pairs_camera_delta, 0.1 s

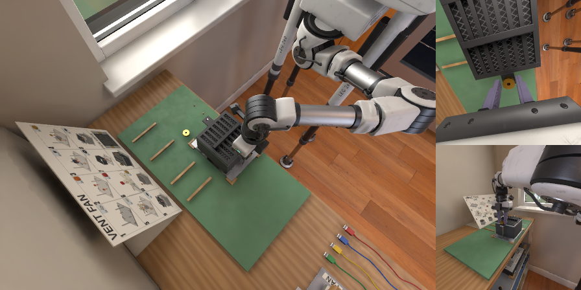R 90 20 722, -2 40 92, 69 -66 30, 31. Base. Camera 1625, 2 -40 -92

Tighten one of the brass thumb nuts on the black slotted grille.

position x=+0 y=+0 z=+0 rotation rx=+0.2 ry=-5.2 rz=-12.0 grip=-31 | base forward=+0 left=+0 turn_left=+0.0
